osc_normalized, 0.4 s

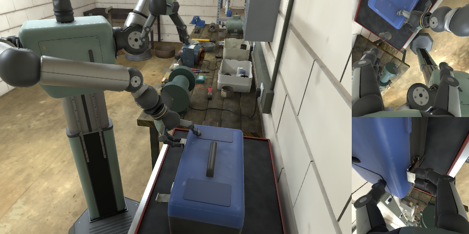R 391 317 1118, 2 54 -84, -46 -74 -49, 62, tips 0 -64 143, 23 17 143, 0 16 142, -23 47 147. L 287 289 1456, 0 0 -100, 0 -100 0, 126, tips 0 76 145, 23 -74 147, 0 -74 147, -23 -74 147. Camera 1087 12 1687, -79 31 -53, 37 93 0

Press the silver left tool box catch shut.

[0.033, 0.050, 0.111, 0.022, -0.024, 0.007, 0.30, 0.000, 0.000, 0.000, 0.000, -0.008, -0.001, 0.000, 0.000, 0.000, 0.000, 0.000, 0.000, 0.011, 0.013, -0.005, 0.000, 0.000, 0.000, -1.00, 0.000, 0.000, 0.000, 0.000, 0.000, 0.000, 0.000, 0.000, 0.000, 0.000, 0.000, 0.000]
